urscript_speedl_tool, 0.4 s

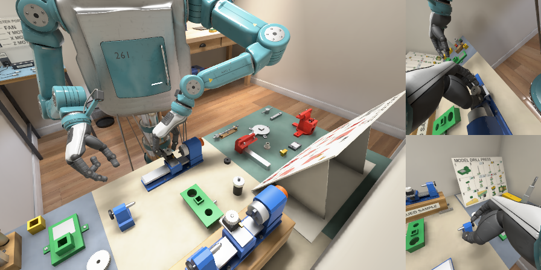R -254 360 335, 63 76 -14, -22 0 -97, 20, tips 16 23 125, 15 72 125, 7 44 74. L -128 421 479, 1 100 0, 78 -1 63, 24, tips 15 -29 123, 24 -67 125, 5 -68 125. Base. Camera 503, -2 61 80, 100 3 0

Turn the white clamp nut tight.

speedl(in_tool([0.000, 0.000, 0.000, 0.00, 0.00, 0.00]), a=5) # right
rq_move(201) # right
set_thumb([0.000, 0.000, 0.000]) # right
set_index([0.000, 0.000, 0.000]) # right
set_middle([0.000, 0.000, 0.000]) # right
speedl(in_tool([-0.002, -0.003, 0.000, 0.00, 0.01, -1.80]), a=5) # left
rq_move(193) # left
set_thumb([0.001, -0.003, 0.000]) # left
set_index([0.000, 0.000, 0.000]) # left
set_middle([0.000, 0.000, 0.000]) # left
set_base([0.000, 0.000, 0.000])
